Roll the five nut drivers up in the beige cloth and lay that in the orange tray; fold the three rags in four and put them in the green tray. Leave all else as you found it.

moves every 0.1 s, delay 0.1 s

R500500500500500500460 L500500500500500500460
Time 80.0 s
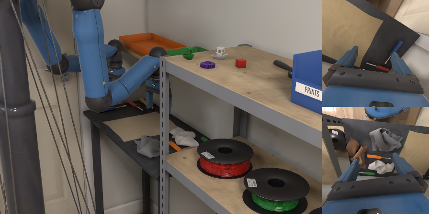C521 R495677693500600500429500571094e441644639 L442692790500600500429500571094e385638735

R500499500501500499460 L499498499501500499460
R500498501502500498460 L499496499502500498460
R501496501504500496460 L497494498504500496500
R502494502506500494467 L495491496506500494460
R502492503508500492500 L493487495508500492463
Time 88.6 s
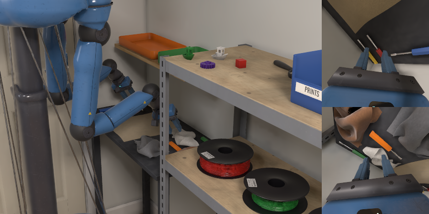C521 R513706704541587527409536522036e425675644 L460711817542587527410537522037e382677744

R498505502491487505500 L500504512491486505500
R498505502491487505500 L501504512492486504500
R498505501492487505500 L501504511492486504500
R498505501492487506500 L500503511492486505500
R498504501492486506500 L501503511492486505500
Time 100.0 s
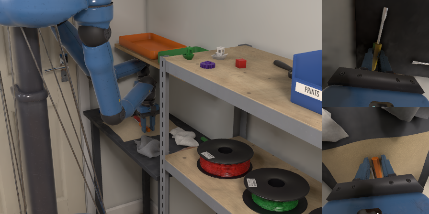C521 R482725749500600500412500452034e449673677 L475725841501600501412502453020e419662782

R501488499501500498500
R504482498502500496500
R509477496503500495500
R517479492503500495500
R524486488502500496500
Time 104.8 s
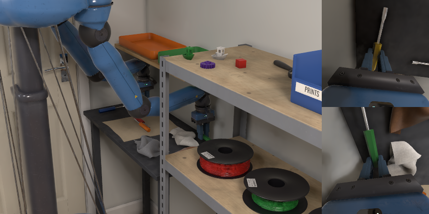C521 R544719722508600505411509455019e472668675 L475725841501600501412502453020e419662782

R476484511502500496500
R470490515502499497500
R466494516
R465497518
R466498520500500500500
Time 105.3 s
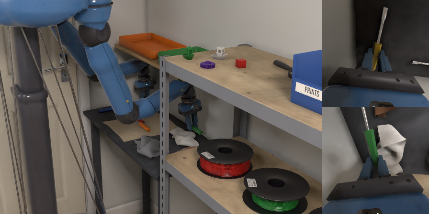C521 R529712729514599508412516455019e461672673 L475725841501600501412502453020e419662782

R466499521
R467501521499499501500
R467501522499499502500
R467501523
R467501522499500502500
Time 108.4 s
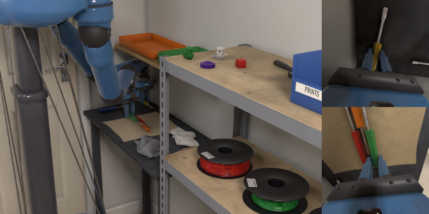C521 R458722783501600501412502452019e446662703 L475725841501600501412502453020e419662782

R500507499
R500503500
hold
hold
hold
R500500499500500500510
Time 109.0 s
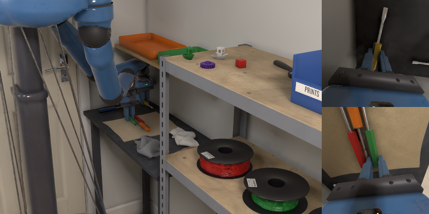C521 R458725782501600501412502452019e446662703 L475725841501600501412502453020e419662782

R500500499500500500507
R500499500
hold
hold
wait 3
R500496500
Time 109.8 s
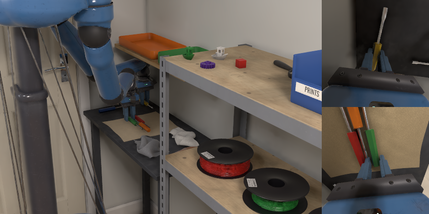C521 R458725782501600501412502452026e446662703 L475725841501600501412502453020e419662782

R500492499 L500498500
R501487498500500499500 L500496500
R502483495501500498500 L499495499
R506483488501500497500 L499494499500500499500
R510486480501500497500 L499493499
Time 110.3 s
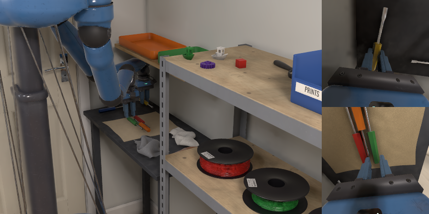C521 R459718780504600502412505452026e445664699 L475723841502600501412502453020e418663782

R513489473502500497500 L499492498501500499500
R516492469502500496500 L499492498501500499500
R517493467502500496500 L499492498501500499500
R517494467502500496500 L499492498501500498500
R517494467502500496500 L498493496
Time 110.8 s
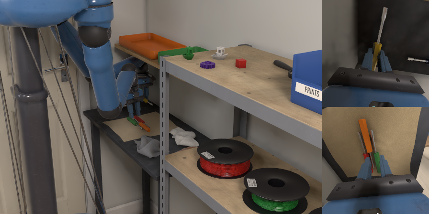C521 R468713763511599507413513452026e445672683 L475719840505600503412506453020e417664780

R517494467502500496500 L497494493
R518495468501500497500 L497494485
R518496468501500497500 L496496477
R519496468 L495497470
R519497468501500498500 L494498466
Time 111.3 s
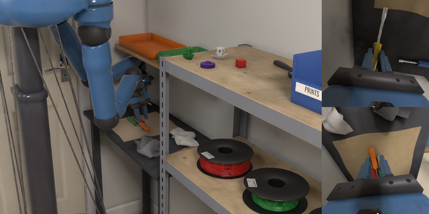C521 R478710745516598510414519453026e443676667 L472717830505600503412506453020e412669773

R519498468501500498500 L493498464
R519497468501500498500 L494498464
R519497469501500498500 L495499464499499500500
R517498472500501498500 L495499464
R513498478500501498500 L496499464499500501500
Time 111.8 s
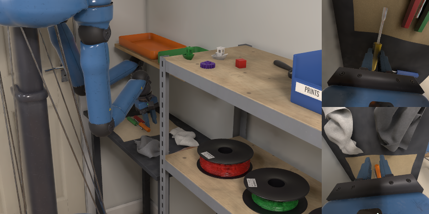C521 R488709728519597512415523453026e439677655 L469716809505600503412506452020e403674761

R510499485 L497500464
R506500491 L498501464499500501500
R503499495 L499501463
R501499497 L500501462499500501500
R501500498 L500501463499500501500
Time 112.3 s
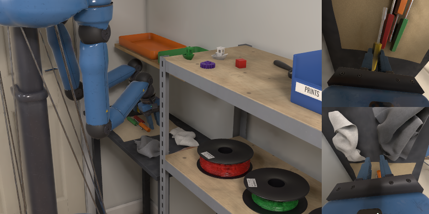C521 R491708722520597512415524454026e438677652 L468716789503600502412504452020e397676753

R501500498 L500501465499500501500
R501500498 L499501469499500501500
R501500498 L499500478
L500500486
L500500493
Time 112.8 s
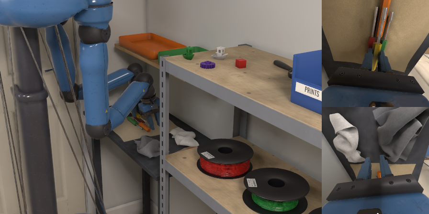C521 R492709722521597512415524454026e437677652 L468717774502600501412502452020e393676749

hold
hold
hold
L500501500
L500503501
L500506501
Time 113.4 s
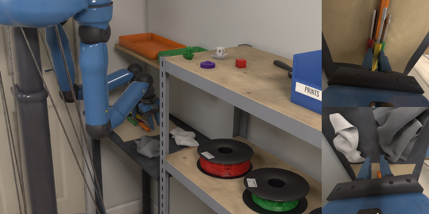C521 R492709722521597512415524454026e437677652 L468717774502600501412502452020e393676749

L500508502
L499507502
L499504501
L500502500
hold
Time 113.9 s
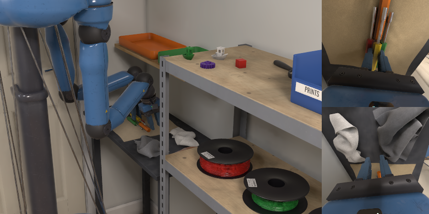C521 R492709722521597512415524454026e437677652 L468721775502600501412502452020e392677749

hold
hold
L500499500500500500513
hold
hold
L500500500
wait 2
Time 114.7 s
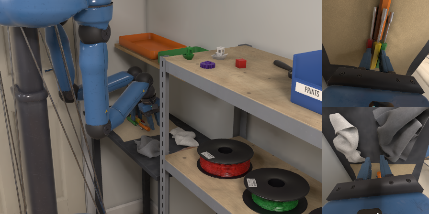C521 R492709722521597512415524454026e437677652 L468721774502600501412502452033e392677749

hold
hold
L500496500
L499491501501500499500
L496487503501503498500
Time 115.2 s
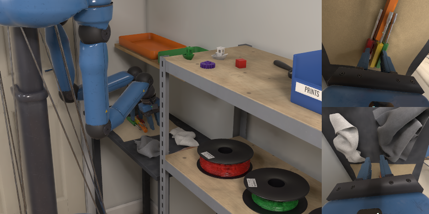C521 R492709722521597512415524454026e437677652 L468720775502600501412502452033e392677749

L492487505502506498500
L488490509502510498500
L484494513502514499500
L481496515503516499500
L480497515503517499500
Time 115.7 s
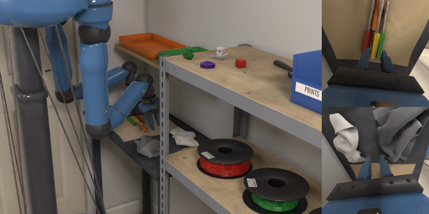C521 R492709722521597512415524454026e437677652 L461714780506600504405507469033e386677747

L480498515502517500500
L480498515502517500500
L481498515503517499500
L481499515503517499500
L480499515503517500500
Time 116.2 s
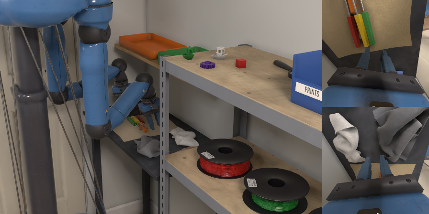C521 R492709722521597512415524454026e437677652 L450713788510599506401510502033e379677743

L480498514503517500500
L481499514502517500500
L482501514502517501500
L483503513502518502500
L483504512501518502500
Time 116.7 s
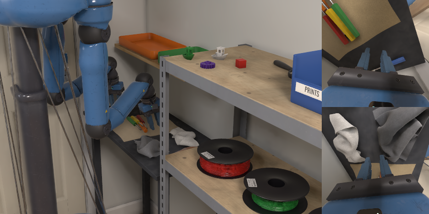C521 R492709722521597512415524454026e437677652 L440713796512599506407509535033e377676739

L483504512501517502500
L482503513502517502500
L482503513502517503500
L483504512501517503500
L483504512501517502500
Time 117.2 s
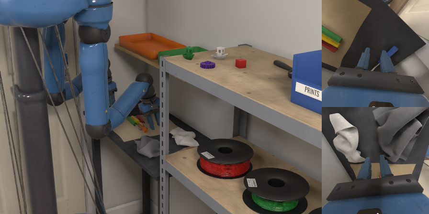C521 R492709722521597512415524454026e437677652 L430715803510599505424504564033e378676738

L483503512502517502500
L484503512502516502500
L486503511501514502500
L489502508501511502500
L493501505501507501500
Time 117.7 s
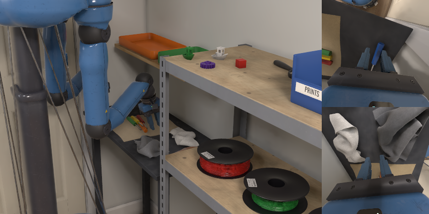C521 R492709722521597512415524454026e437677652 L422717810508600504446501584033e380676739

hold
hold
hold
hold
L498504500499500502500
L497508499498500504500
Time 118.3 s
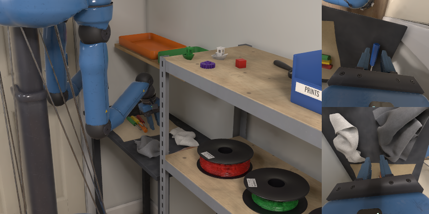C521 R492709722521597512415524454026e437677652 L420718811507600504449500586033e380676739

L496513499497500505500
L496516499497500504500
L498513499498500503500
L499508499
hold
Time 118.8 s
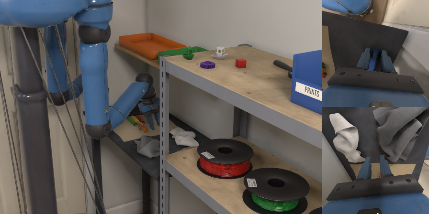C521 R492709722521597512415524454026e437677652 L419725810500600500450500586033e381677740

hold
L500500500
hold
L500500500500500500467
hold
hold
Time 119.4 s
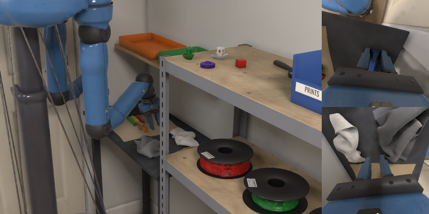C521 R492709722521597512415524454026e437677652 L419725810500600500450500586033e381677740

hold
hold
hold
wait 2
R502499499 L501495500
R504499497500502500500 L502489499501498499500
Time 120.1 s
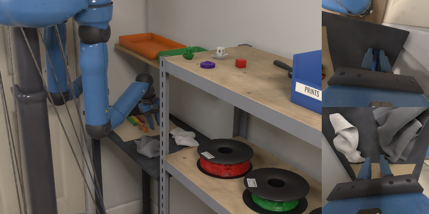C521 R492709721521597512415524453026e437677652 L419724810500600500450500586020e381677740

R506499495501504500500 L506484496501495498500
R508499494502505500500 L510482491501492498500
R510499492502506500500 L516485486501489498500
R511499491502507501500 L520490481500486498500
R512499491502508501500 L523494479499484498500
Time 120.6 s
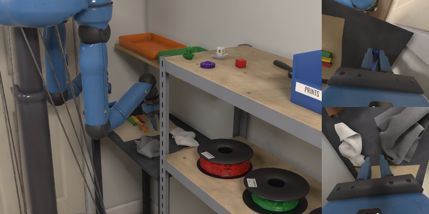C521 R497708718521597513410524463026e437677651 L426717804503600502435500576020e379676739

R512499491502508500500 L524496478499483498500
R511500491502508500500 L524497477499483498500
R511500490502509500500 L524496477500483498500
R512500490502508500500 L524496477500483498500
R512500491502508500500 L524497477499483498500
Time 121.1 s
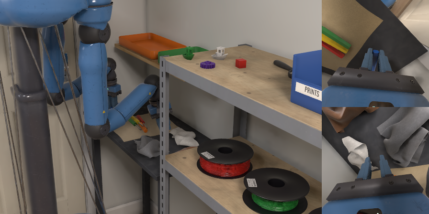C521 R503708712523596513405525479026e436677651 L439715791505600503414503551020e376676740

R511500491502508500500 L525497477499483499500
R511499491502508501500 L525497477499483499500
R510499493502508501500 L526497478499482498500
R509500495502508500500 L526498477499482499500
R507500496502509501500 L527499477498483499500
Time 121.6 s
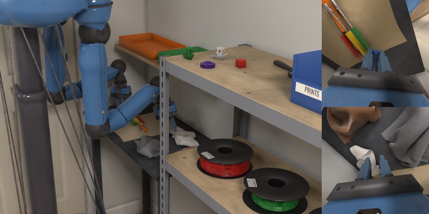C521 R509708708524596514403524495026e437677652 L453713778505600504402504519020e380677745

R506500497502508501500 L528499477498483499500
R506501499502508501500 L528499477499483499500
R506501499502508501500 L528500476499483499500
R505500498502508501500 L528500476498483499500
R505499498502508501500 L528499477498483500500
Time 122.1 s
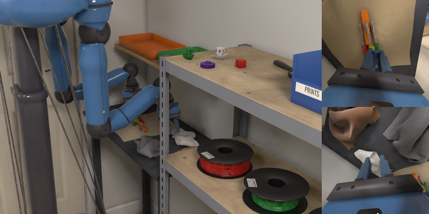C521 R512708707524596514403522512026e438677653 L468713765505600503401505486020e390677748

R506500499502508501500 L528499477499482500500
R506500499502508501500 L528500477499483499500
R505500499502508501500 L526503479498485500500
R504500499502508501500 L522505483498487501500
R503500500502506501500 L515506488498490501500
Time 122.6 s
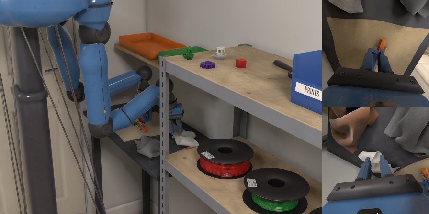C521 R516708706524596514406519528026e440677654 L483715753503600502410504456020e404675748

R501500501501504501500 L508505493498494501500
L504502498
R500499500 L501500500
hold
hold
L498501499501502501500
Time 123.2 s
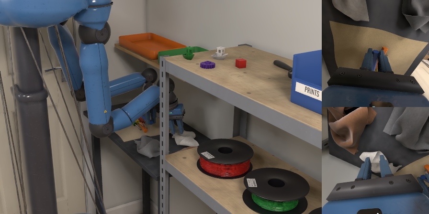C521 R516708707523596514407518531026e440677655 L485716751502600500412502452020e406674748

L496503498500503501500
L495505497500505500500
L494507497500506500500
L495507498500503501500
L498505499499501501500
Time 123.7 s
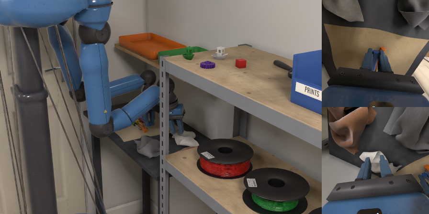C521 R516708707524596514407518531026e440677655 L483719750501600501409501458020e404675747

L500502499
hold
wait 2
L500500500500500500514
hold
hold
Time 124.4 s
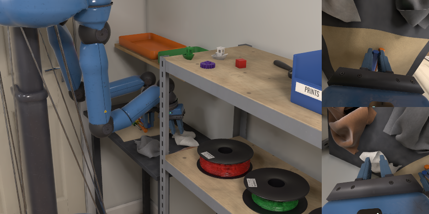C521 R516708707524596514407518531026e440677655 L483720750500600500409500459020e404675747

hold
hold
hold
hold
hold
L499496501501500500540
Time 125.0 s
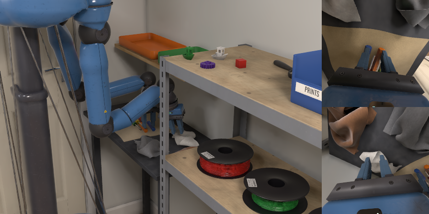C521 R516708707524596514407518531026e440677655 L483720750500600500409500459034e404675747

L498492504501500499540
L495491512501501498540
L491492521501501498540
L486495528501501499540
L483498533501501500538
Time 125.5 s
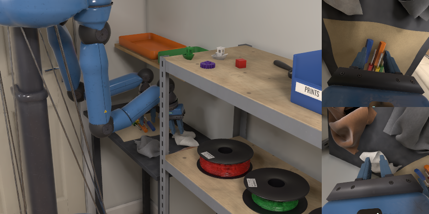C521 R516708707523596514407518531026e440677655 L480716757503600501408503460064e400676748

L482499534500501500500
L483499531500501500500
L487499524
L492500515501501500500
L497500507
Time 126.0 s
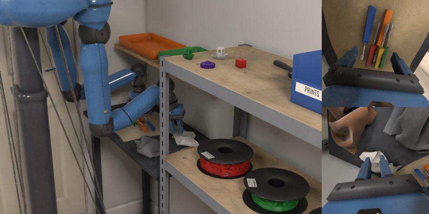C521 R516708707524596514407518531026e440677655 L472716773503600501408504462094e395676750

hold
hold
hold
L499505501499500501500
L498512502499500502500
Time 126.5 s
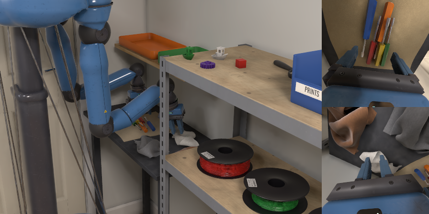C521 R516708707524596514407518531026e440677655 L471717774503600501407503462094e395676750

L499517502499500502500
L499519501499500502500
L499515501
L500509500
L500504500
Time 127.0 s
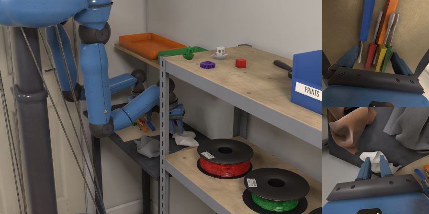C521 R516708707524596514407518531026e440677655 L471725775500600500407500462094e395676750

hold
hold
hold
L500500499500500500497
hold
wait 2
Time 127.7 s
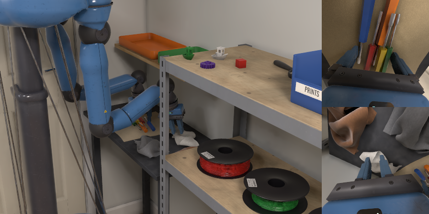C521 R516708707524596514407518531026e440677655 L471725774500600500407500462093e395676750

L500500500500500500497
hold
L500499500500500500497
hold
L500500500500500500497
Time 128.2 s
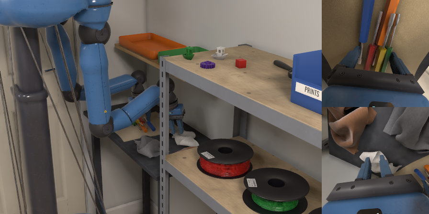C521 R516708707524596514407518531026e440677655 L471725774500600500407500462085e395676750

hold
L500500500500500500497
hold
L500499500500500500497
hold
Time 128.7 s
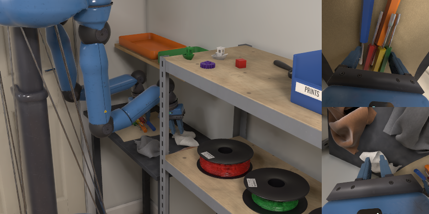C521 R516708707524596514407518531026e440677655 L471725774500600500407500462076e395676750

L500500500500500500497
hold
L500500500500500500497
hold
L500500500500500500497
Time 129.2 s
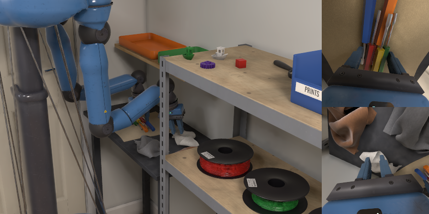C521 R516708707524596514407518531026e440677655 L471725774500600500407500462071e395676750

hold
L500500500500500500497
hold
L500499500500500500497
hold
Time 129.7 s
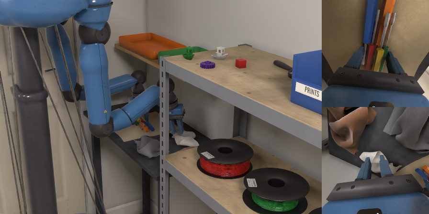C521 R516708707524596514407518531026e440677655 L471725774500600500407500462062e395676750

hold
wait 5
L500500500500499500500
L500500499500498500500
L500500499500497500500
L500500498500496500500
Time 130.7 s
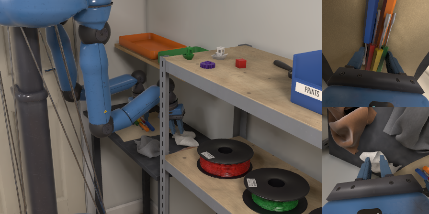C521 R516708707524596514407518531026e440677655 L471725774500600500408500460062e395676750

L500500498500497500500
L500500499500497500500
L500499499500496500500
L500499498500496500500
hold
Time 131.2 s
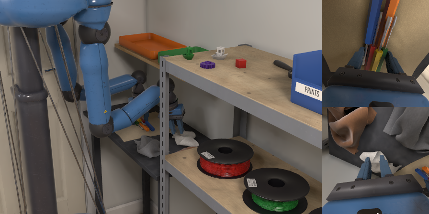C521 R516708707524596514407518531026e440677655 L471725773500600500411500454062e395676750

hold
hold
L499500500500500500497
hold
hold
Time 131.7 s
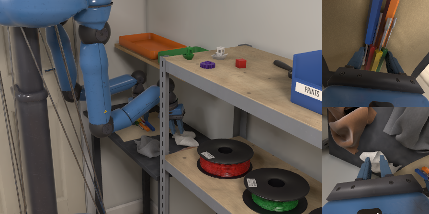C521 R516708707524596514407518531026e440677655 L471725773500600500412500453062e395676750

L500500500500500500496
hold
L500500500500500500497
hold
L500499500
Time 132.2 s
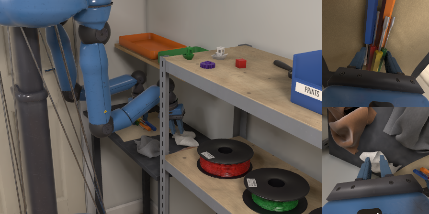C521 R516708707524596514407518531026e440677655 L471725773500600500412500453055e395676750

hold
hold
hold
L500500500500500500497
hold
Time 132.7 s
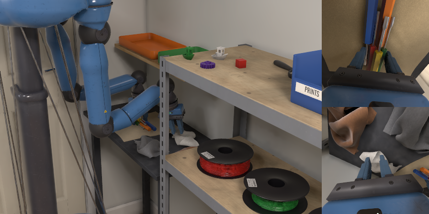C521 R516708707524596514407518531026e440677655 L471725773500600500412500453055e395676750

hold
L501499499
L501499499500499500500
L501500499
L501500498
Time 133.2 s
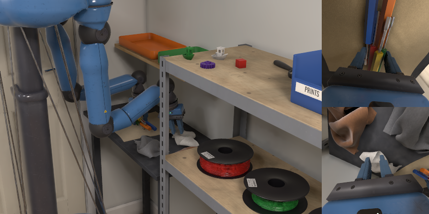C521 R516708707524596514407518531026e440677655 L471725773500600500412500452053e395676750

L501499498
L501499498
L502500498
hold
L501500499
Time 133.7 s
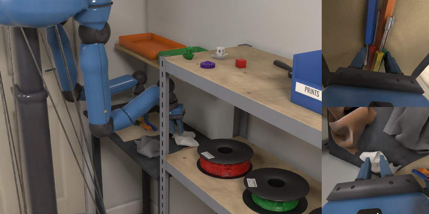C521 R516708707524596514407518531026e440677655 L472725772500600500412500452053e396676750

hold
hold
hold
L500499500500500500515
hold
hold
